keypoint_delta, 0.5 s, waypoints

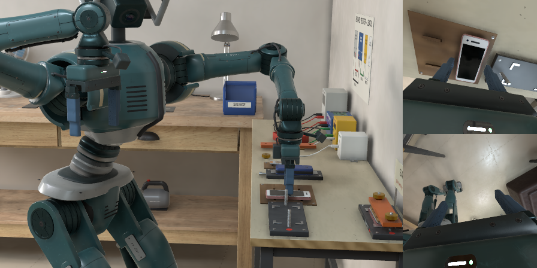R -208 266 1300, 0 100 0, -50 0 -87, 110. L 241 521 1745, 1 100 0, -8 1 -100, 70. Base. Camera 1362, 0 21 98, 100 -1 0

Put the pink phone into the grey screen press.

R500500500 L500517500 B500500500
